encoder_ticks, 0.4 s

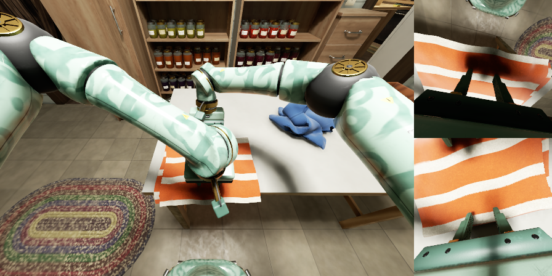R joints 111 2 -110 64 -93 101 -155, 532 1 37, -26 0 -97, -1 100 0, 45. L joints 121 7 -111 122 109 -82 139, 373 -5 36, 17 0 -99, 0 100 0, 46. Torso joints 218. Base. Head 0 49. Camera 199 0 428, 66 0 -75, 0 -100 0
3308,2068,794,2776,993,3193,283,45,3423,2124,789,3441,3291,1113,3629,46,218,0,0,2048,2050,2601

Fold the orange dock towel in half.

3296,2066,791,2774,990,3182,289,45,3408,2121,776,3441,3266,1119,3636,46,218,0,0,2048,2050,2601
